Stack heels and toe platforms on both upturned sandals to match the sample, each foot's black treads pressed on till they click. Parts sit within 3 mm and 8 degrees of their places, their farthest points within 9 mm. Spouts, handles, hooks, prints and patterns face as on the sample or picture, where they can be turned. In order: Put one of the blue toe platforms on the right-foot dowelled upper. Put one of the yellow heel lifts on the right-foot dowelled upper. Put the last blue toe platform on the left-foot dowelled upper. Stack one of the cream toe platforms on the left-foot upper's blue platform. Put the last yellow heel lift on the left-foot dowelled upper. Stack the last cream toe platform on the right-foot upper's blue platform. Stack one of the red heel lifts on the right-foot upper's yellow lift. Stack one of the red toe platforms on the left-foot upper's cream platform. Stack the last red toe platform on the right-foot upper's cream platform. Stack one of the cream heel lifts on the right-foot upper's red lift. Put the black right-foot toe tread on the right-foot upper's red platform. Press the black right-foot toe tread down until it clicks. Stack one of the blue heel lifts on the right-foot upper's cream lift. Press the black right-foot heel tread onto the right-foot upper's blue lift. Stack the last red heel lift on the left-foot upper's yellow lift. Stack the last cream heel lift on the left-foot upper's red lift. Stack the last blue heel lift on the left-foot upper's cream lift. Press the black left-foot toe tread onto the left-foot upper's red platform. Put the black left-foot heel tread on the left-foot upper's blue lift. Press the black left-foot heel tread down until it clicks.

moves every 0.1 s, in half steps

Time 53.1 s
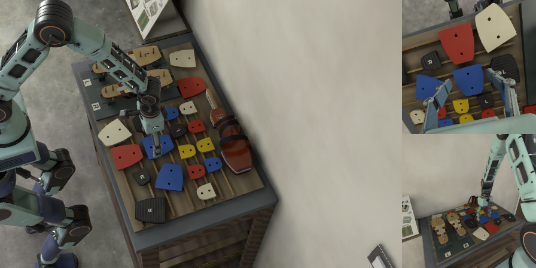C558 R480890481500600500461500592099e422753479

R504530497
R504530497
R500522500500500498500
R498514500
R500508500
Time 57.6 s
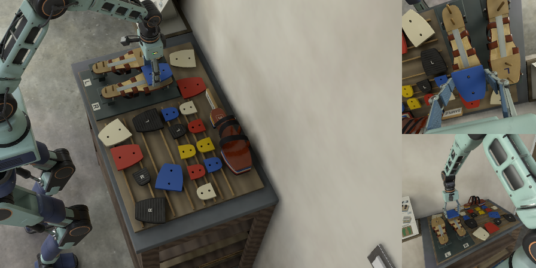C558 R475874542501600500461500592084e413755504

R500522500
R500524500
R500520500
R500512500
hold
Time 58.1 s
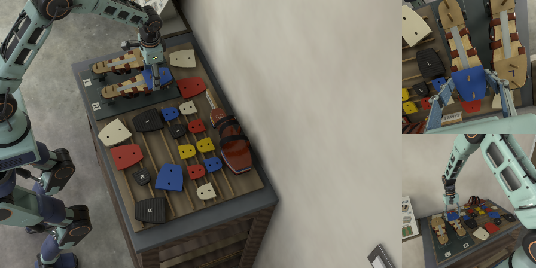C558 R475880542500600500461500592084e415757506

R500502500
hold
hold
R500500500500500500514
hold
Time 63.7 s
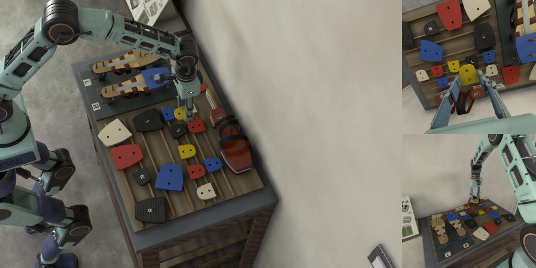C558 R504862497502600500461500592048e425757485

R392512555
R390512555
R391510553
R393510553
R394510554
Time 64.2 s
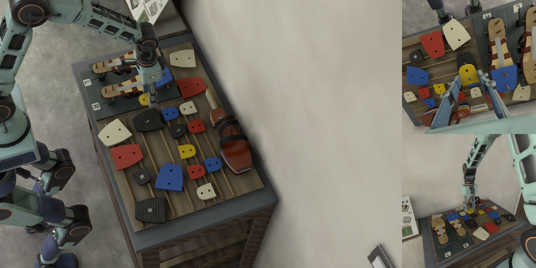C558 R473865512501600500461500592048e407745488

R394510554
R393512553
R393514553
R401512549
R425510537
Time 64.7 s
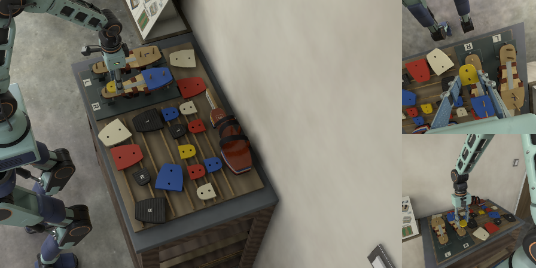C558 R445868526501600500461500592048e392739488

R455508522
R479504510
hold
R500500500
hold
hold
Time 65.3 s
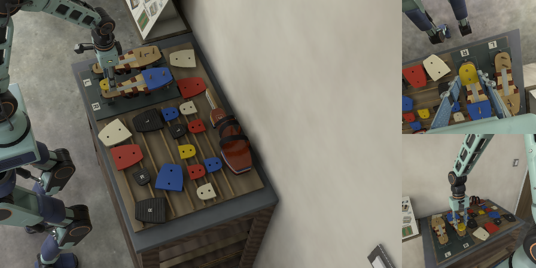C558 R441869528500600501461500592048e390739489

R502506500505498493500
R502512500510498488500
R500514498512496486500
R500514498510496486500
R500512500507498493500
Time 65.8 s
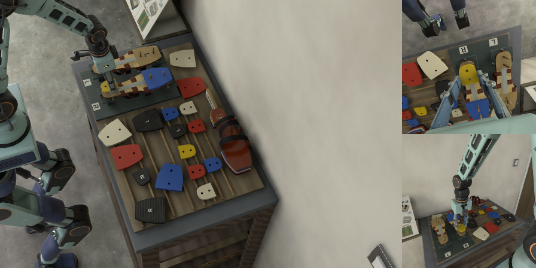C558 R441872528510599508459497591048e387737486

R500510500
R502510500500500500500
R502512500
R500516500
R500518500
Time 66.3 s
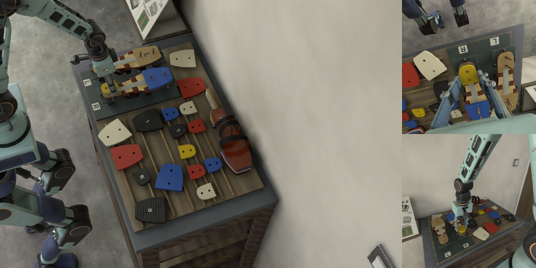C558 R441875528511599509459496591048e389738487

R500518500
R500516500
R500510500
hold
hold
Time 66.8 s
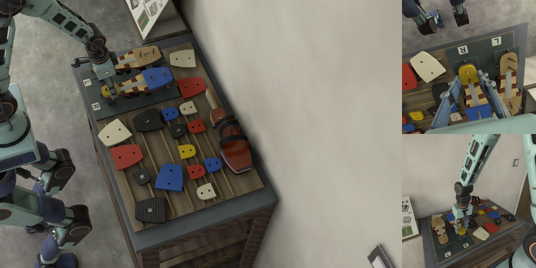C558 R441879528511599509459496591048e391739489

R500500500500500500513
hold
hold
hold
hold
hold
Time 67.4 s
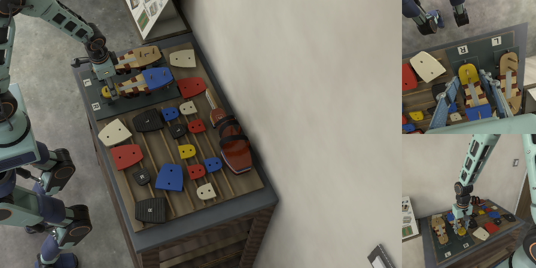C558 R441879528511599510459496591061e391739489

R502482498500498500535
R509462490500496500500
R526450463498486500500
R546454433496476503500
R560480411497468505500
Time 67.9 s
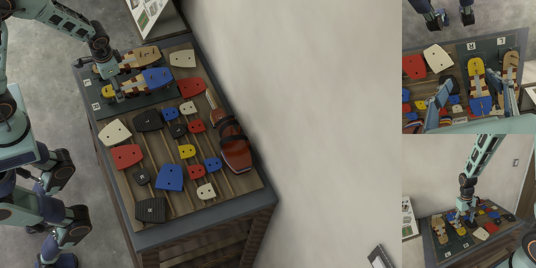C558 R447869520510599509449497586096e388737482

R568512399497464505500
R570530399496462503500
R570532397494460501500
R566532400494462501500
R569532401494462501500
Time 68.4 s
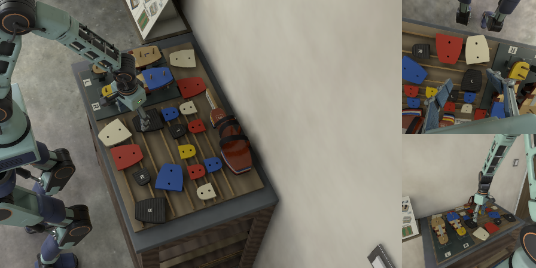C558 R466875492503600508423497563096e404742476

R572534397494460499500
R568534397494462499500
R566532400494462499500
R568532399494462499500
R569532403493464497500
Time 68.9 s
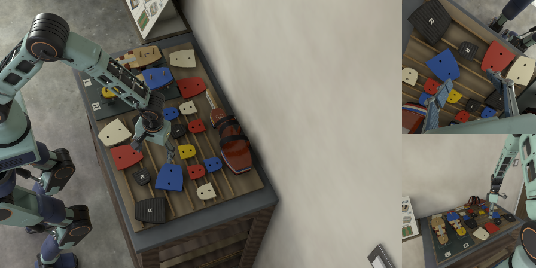C558 R485885463500600504405499531096e423753465

R564530408493466497500
R547522431495474497500
R530512459498484498500
R515504481498492498500
R505502495
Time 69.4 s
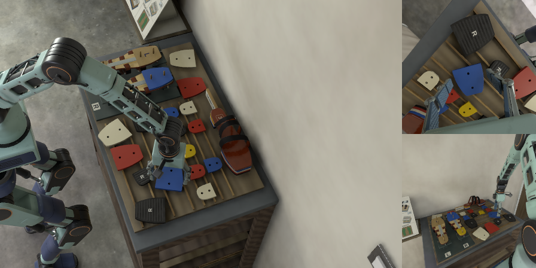C558 R496890446500600501401500510096e431761456

hold
hold
R500500500
hold
R500508500
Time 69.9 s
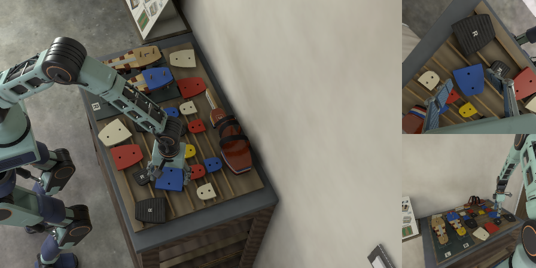C558 R496890446501600500401501510096e431761456

R500520502
R500528502
R500524502
R500516500
R500510500
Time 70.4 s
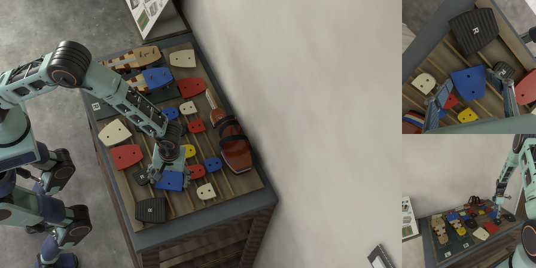C558 R496896447501600500401501510096e434764456

R500506500
hold
hold
R500500500500500500485
hold
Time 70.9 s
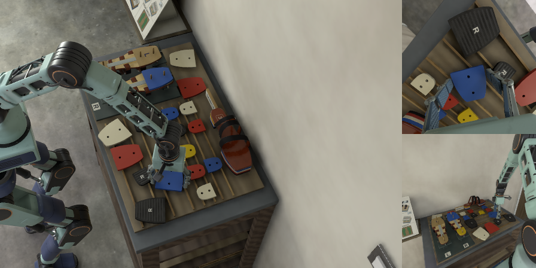C558 R496896447501600500401501510092e434765456

hold
hold
hold
hold
hold
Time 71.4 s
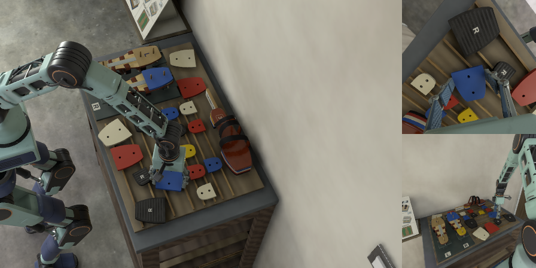C558 R496896447501600500401501510084e434764456

R498484502500500500496
R496464513500504500500
R488450549500512500500
R477450583500520500500
R473456606500526500500e467462570
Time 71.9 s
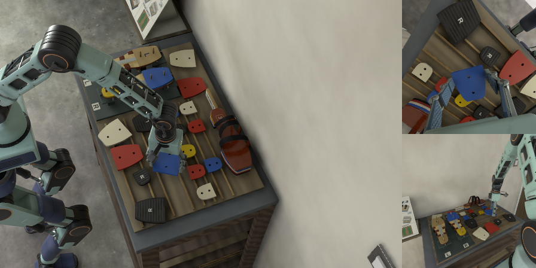C558 R493886460502600500402502521084e428757463

R471466614500528502500e469470570
R470468621500530502500
R469468619500530500500
R469468619502530500500
R470468621502530502500
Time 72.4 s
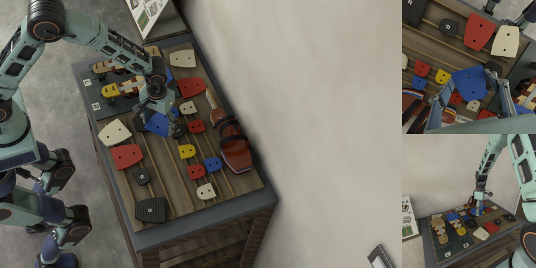C558 R484877493502600500412502548084e418750480

R471468616500530502500
R469468619502530500500
R469470619502530500500
R470474621502530502500
R470484621500530502500
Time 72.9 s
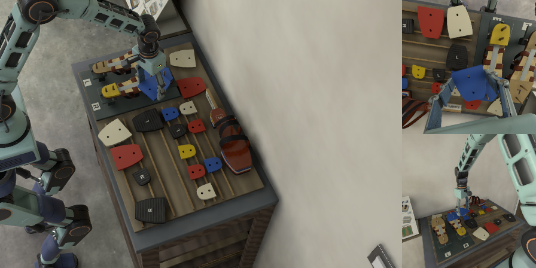C558 R476869526501600500429500571084e410748493

R470494621500532500500
R468498623502532500500
R468500621502530500500
R471504616502530500500
R472508610502528500500
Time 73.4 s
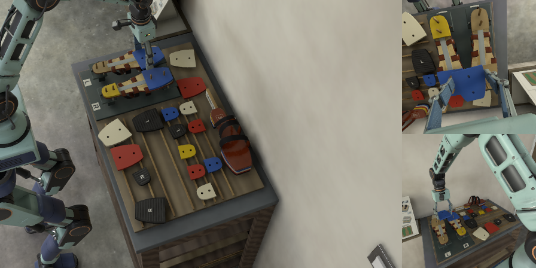C558 R467869559501600500453500589084e407754510

R479508583502520500500
R488506551502514500500
R494504523
hold
hold
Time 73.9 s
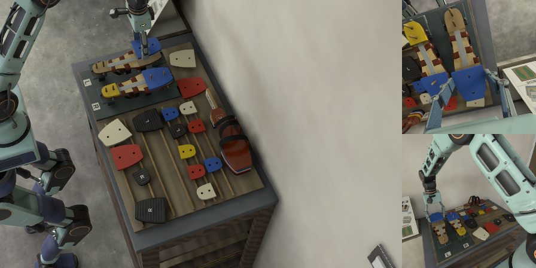C558 R464870569501600501461500592084e406758517

R500498500
hold
hold
R502506500
R502510500
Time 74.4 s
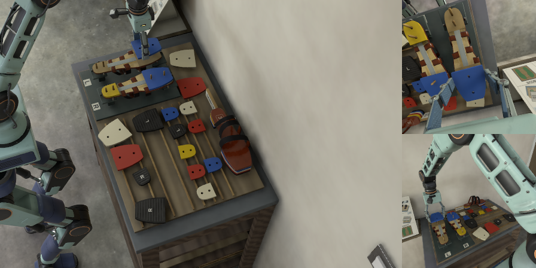C558 R464871569501600501461500592084e407758517

R500512500
R500510500
R500510500
R500512500
R500514500
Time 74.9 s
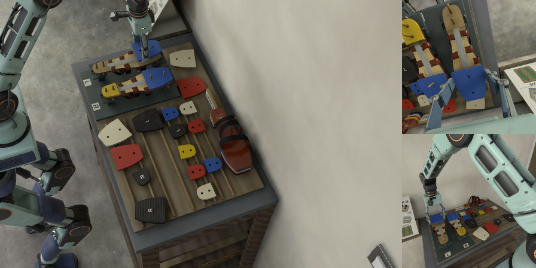C558 R464874569501600501461500592084e407759518

R500518500
R500522500
R500522500
R500518498
R500514498
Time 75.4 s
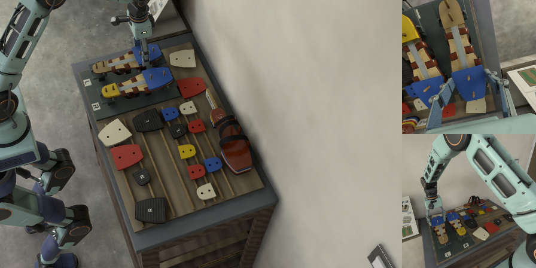C558 R464879569501600501461500592084e409761519

hold
hold
hold
R500500500500500500514
hold
hold
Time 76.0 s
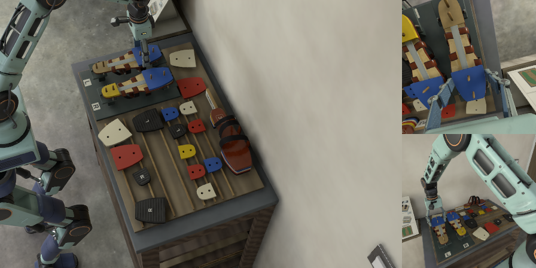C558 R464880569501600501461500592092e409762519

hold
hold
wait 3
R507482503500502500500
R519464507500504500500
R556466519500512500500
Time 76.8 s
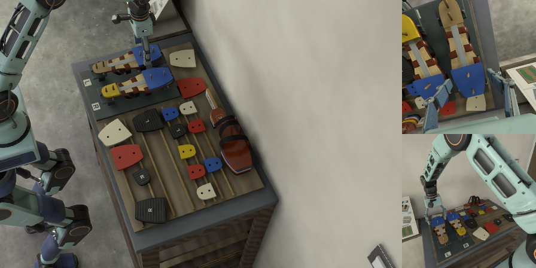C558 R466876570501600501462499593098e409761519

R592480531500520500500
R608502539500522500500
R606518539500520500500
R597546534500518500500
R584572526502516500500
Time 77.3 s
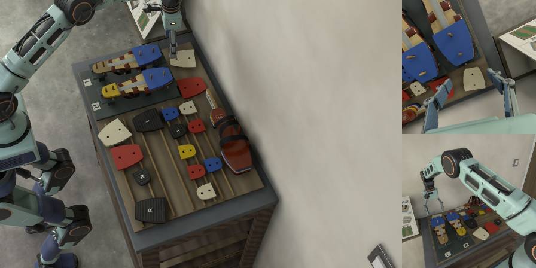C558 R493878579500600500480500598098e426786526

R560572520502512500500
R541554515502508498500
R522530510502506498500
hold
R502502502
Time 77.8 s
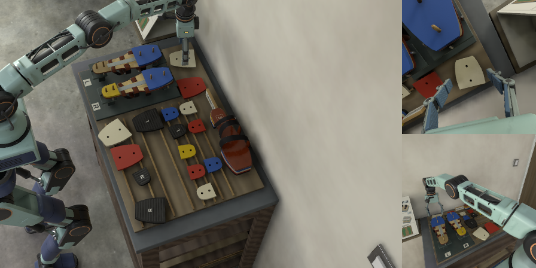C558 R502890582500600500488500599098e434808528

hold
hold
R500520498
R498540498
R498540500
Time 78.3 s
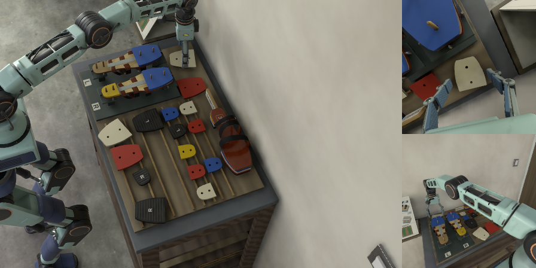C558 R502894582500600501488499599098e434810528

R500522502
R500512500
R500510500
hold
hold
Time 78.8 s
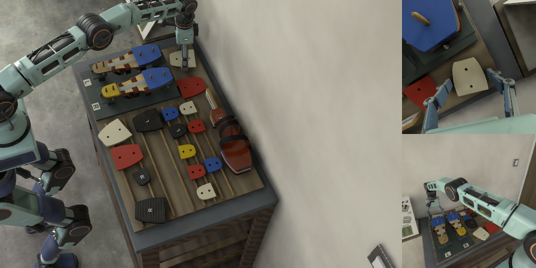C558 R502898582500600501488499599098e434812528

R502500500500500500482
hold
hold
hold
hold
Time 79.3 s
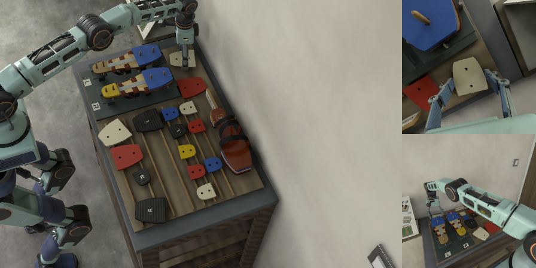C558 R502898582501600501488499599085e434812528

hold
hold
R498500500500500500495
hold
hold
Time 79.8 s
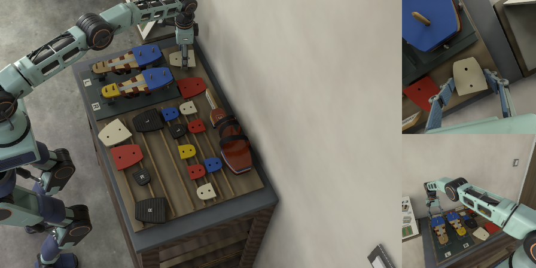C558 R502898582501600501488499599083e434812528

hold
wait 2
R500482500500498500500
R498460498500494500500
R493424497500478500500
R487402496500460500500
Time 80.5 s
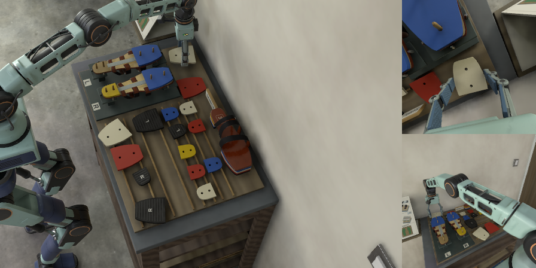C558 R502889582501600501480499598083e433805528

R479404493500442500500
R472426491498428500500
R470454491498422500500
R472472491500420500500
R472480491500418500500e482454487
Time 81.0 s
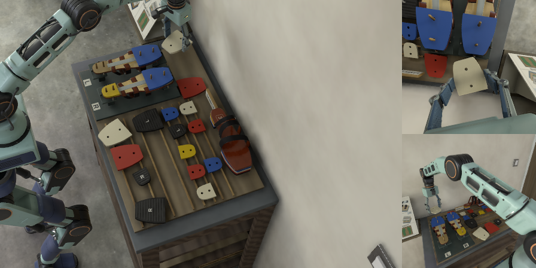C558 R495872580501600501423500564083e428785523

R472482491500418500500
R470486491498418500500
R472490491500420500500
R472494491500418502500
R472498491500420502500
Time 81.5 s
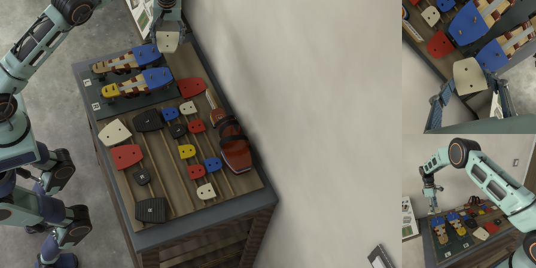C558 R487868577501600502400501490083e424775518

R472500491500420500500
R472500491500418500500
R470498491500418500500
R472498491500420500500
R472498491500420500500
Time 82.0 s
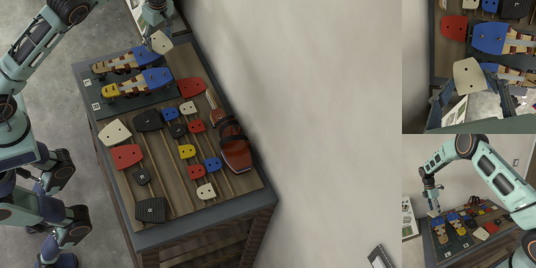C558 R479868575500600502436501423083e424768512

R472500491500420502500
R472500491498418502500
R472500491500418500500
R474504490500422500500
R474506490500424502500
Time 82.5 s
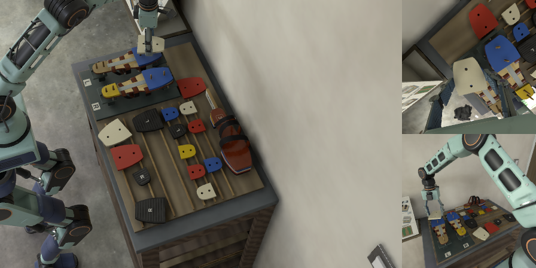C558 R471869572500600501508501400083e424764506

R481508493500444502500
R487506494500464500500
R494504499500484500500
hold
hold
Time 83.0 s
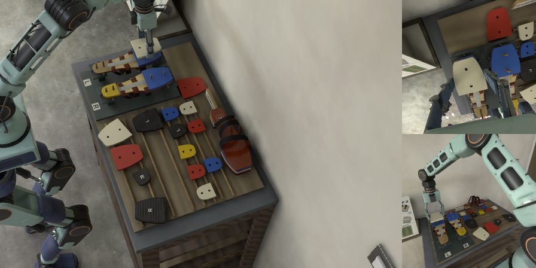C558 R468870571499600501538501407083e425764503

R500498500500500500500
R500500500
R500506498500500498500
R500512498
R500510500
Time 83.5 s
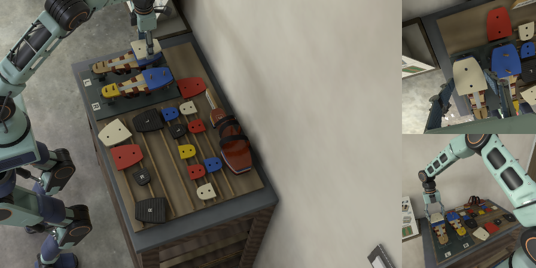C558 R468872571500600500538500407083e425764504

R502508500
R502510500
R500512500
R498516500
R500518500
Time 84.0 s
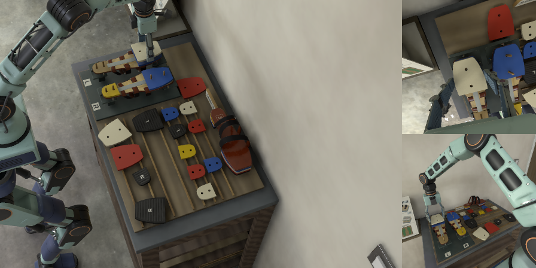C558 R468875571500600500538500407083e426765504

R500518500
R500514500
R500508500
R500504500
hold
hold
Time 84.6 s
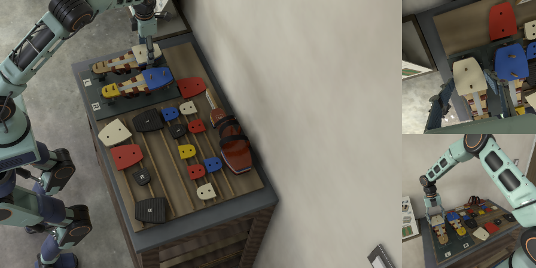C558 R468878571500600500538500407083e427767505

R500500500500500500513
hold
hold
hold
hold
hold
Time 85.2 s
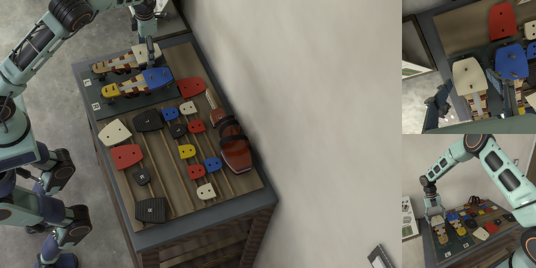C558 R468878571500600500538500407096e427767505

R502482498
R504464489500506500469
R516452461500520500500
R531454432500536500500e479460461
R543470408500548500500
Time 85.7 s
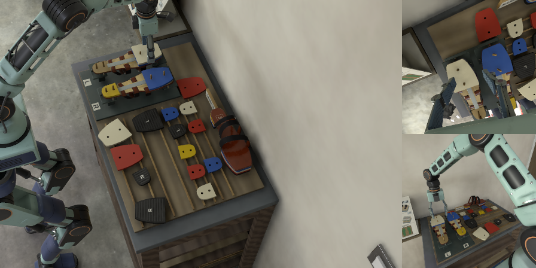C558 R472869563500600501524501403071e424761499

R545490397500554500500
R549500392500556500500
R547500395500554500500
R547508393500556500500
R545518395498554500500
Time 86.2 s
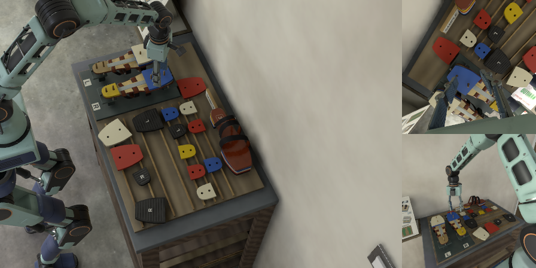C558 R485868533501600501471502404065e423755487

R546528399498552500500
R544538401500552500500
R546542399500552500500
R546540399498552500500
R544540401498552500500
